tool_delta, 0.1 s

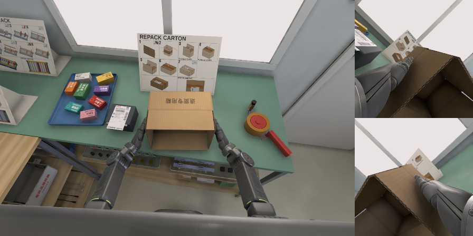R 111 654 350, -97 -1 24, 24 -5 97, 27, tips 47 87 63, 22 122 80, 3 131 83, -15 123 81, -34 104 71. L -89 653 352, 97 -2 23, 23 6 -97, 26, tips 46 -87 63, 22 -121 81, 4 -130 83, -15 -123 81, -33 -103 71. Base. Head 3 57. Camera 1575, 0 84 54, 100 0 0

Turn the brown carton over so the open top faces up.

R530502504501496516498t500500500i500498502m500498503r500499501l500500500 L531498505499496483498t500500500i501500499m500503503r500501500l500501500 B500500500 E500500
